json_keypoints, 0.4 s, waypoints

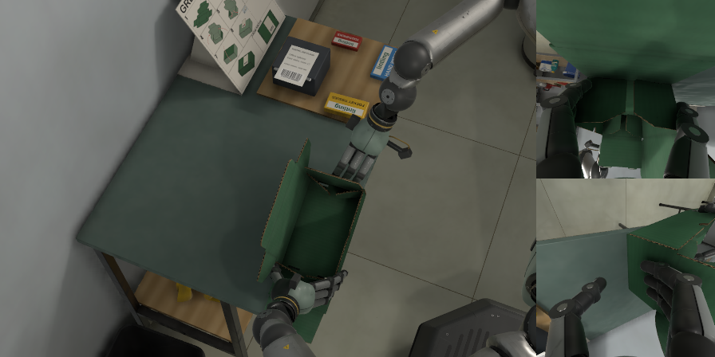R 531 -113 920, 27 38 -88, -6 92 38, 54, tips 0 -37 145, 23 29 146, 0 34 146, -23 39 147. L 536 125 843, 1 -82 -58, 100 3 -2, 126, tips 0 82 141, 23 -57 149, 0 -70 146, -23 -77 145. Base. Camera 284 731 2371, 24 -45 -86, -92 -40 -5
{"right": {"points": [498.7, -159.2, 1026.6, 533.5, -147.7, 906.5, 528.8, -79.3, 934.5], "thumb": [0.0, -37.5, 144.7], "index": [23.0, 29.1, 145.7], "middle": [0.0, 34.2, 146.1], "ring": [-23.0, 38.6, 147.0]}, "left": {"points": [534.2, 222.8, 912.3, 608.6, 126.9, 841.6, 462.6, 123.0, 844.2], "thumb": [0.0, 81.5, 141.4], "index": [23.0, -56.5, 149.3], "middle": [0.0, -70.2, 146.5], "ring": [-23.0, -76.7, 145.3]}, "base": [0.0, 0.0, 0.000]}

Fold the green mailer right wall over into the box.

{"right": {"points": [492.1, -168.6, 1023.6, 527.4, -167.6, 899.9, 523.0, -81.5, 934.2], "thumb": [0.0, -37.9, 144.7], "index": [23.0, 71.3, 141.7], "middle": [0.0, 51.8, 147.3], "ring": [-23.0, 35.8, 146.8]}, "left": {"points": [531.9, 209.9, 911.0, 599.2, 110.9, 841.3, 461.0, 112.5, 842.7], "thumb": [0.0, 56.5, 150.5], "index": [23.0, -55.4, 149.8], "middle": [0.0, -59.0, 149.8], "ring": [-23.0, -63.9, 150.3]}, "base": [0.1, -0.5, 0.000]}
